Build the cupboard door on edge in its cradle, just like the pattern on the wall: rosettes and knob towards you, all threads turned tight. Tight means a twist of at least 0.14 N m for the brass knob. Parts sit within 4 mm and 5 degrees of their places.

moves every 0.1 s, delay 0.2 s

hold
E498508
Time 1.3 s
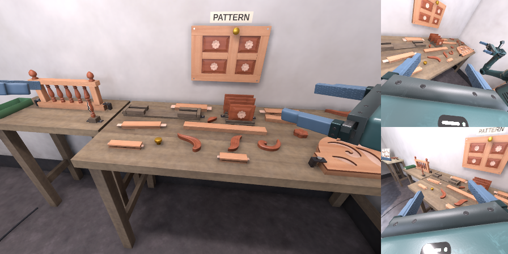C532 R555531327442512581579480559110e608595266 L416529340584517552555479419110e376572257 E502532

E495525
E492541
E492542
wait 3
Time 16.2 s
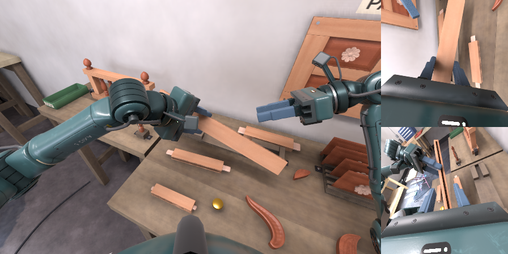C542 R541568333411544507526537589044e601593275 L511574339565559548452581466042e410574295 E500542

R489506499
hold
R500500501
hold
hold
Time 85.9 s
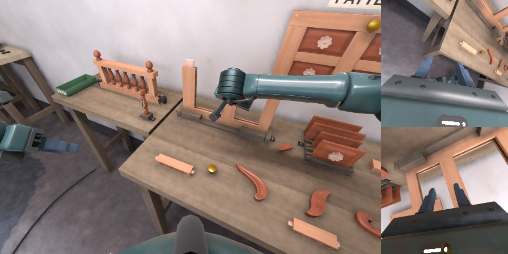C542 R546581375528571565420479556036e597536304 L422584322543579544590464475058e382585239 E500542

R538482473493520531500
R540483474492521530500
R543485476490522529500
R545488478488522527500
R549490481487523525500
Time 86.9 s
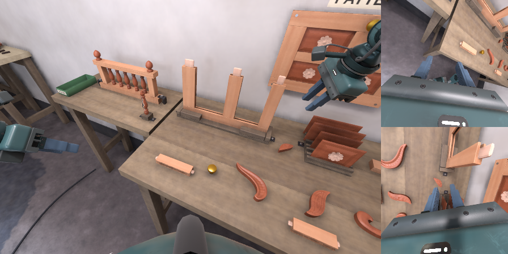C542 R593570354482594529516474595028e629539271 L422584322543579544590464475058e382585239 E500542

R556517508490513509500
R554521513492510507500
R551524516493507505500
R542527516495505503500
R531528514496504502500
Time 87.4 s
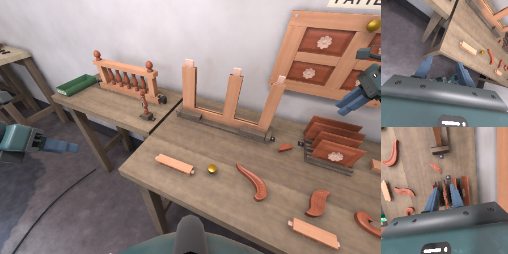C542 R622579359470594516539496592028e625541277 L422584322543579544590464475058e382585239 E500542

R515526509498503500500
R502522505
R498513502
hold
hold
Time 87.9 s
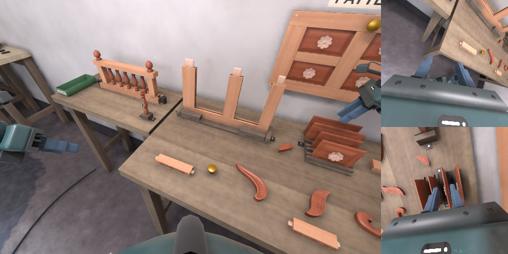C542 R629590363469594514543501590028e620544285 L422584322543579544590464475058e382585239 E500542

R500500500
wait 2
R497505501501500500500
R494510501
R493516502501500499500
R493518503
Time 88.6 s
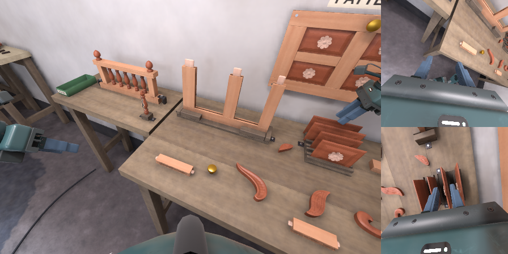C542 R629591363469594515543500590028e620544285 L422584322543579544590464475058e382585239 E500542

R494517503
R495514503
R497508501
hold
R500500500
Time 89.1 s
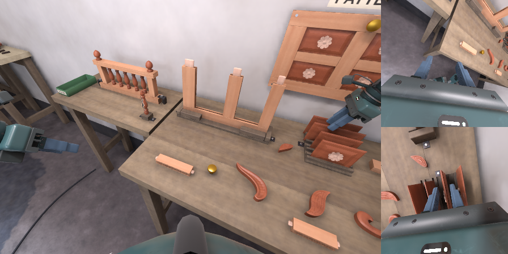C542 R625600365470594516543499590028e620548284 L422584322543579544590464475058e382585239 E500542

R500500500500500500473
hold
hold
hold
R500500500
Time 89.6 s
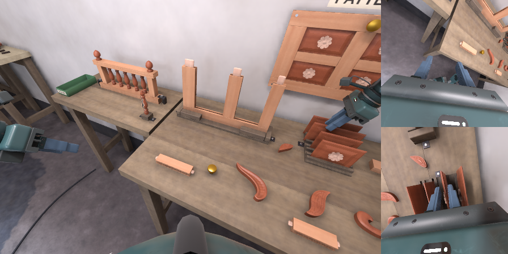C542 R625600364470594516543499590009e620548284 L422584322543579544590464475058e382585239 E500542

hold
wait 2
R500490500e501493500
R500479500e502487500
R500464500
R500458500
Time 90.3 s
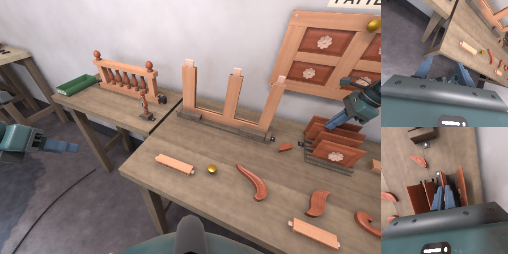C542 R625598364470594516543499590005e620545284 L422584321543579544590464475058e382585239 E500542

R500449501
R497442500499500500500
R491438499
R484439499499500499500
R475442498498500499500
